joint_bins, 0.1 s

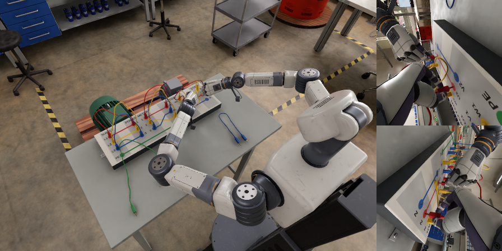R joints 78 41 -95 81 100 -16 -81, 713 -132 81, 76 4 -65, -2 100 4, 2, tips 15 35 124, 16 59 125, 7 45 62, -10 43 56, -22 42 51. L joints 65 24 -77 81 46 -30 -42, 712 1 80, 80 3 -59, -1 100 3, 2, tips 18 -34 124, 16 -58 125, 7 -45 63, -10 -43 55, -22 -42 51. Torso joints 707. Base. Camera 6 508 1043, 47 -36 -81, -58 -81 2

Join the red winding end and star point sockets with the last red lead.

128 128 128 128 128 128 128 0 128 130 127 128 126 127 128 128 128 128 128 128 128 128 128 128 128 128 128 128 128 128 0 127 127 127 128 128 128 128 128 128 128 128 128 128 128 128 128 128 128 128
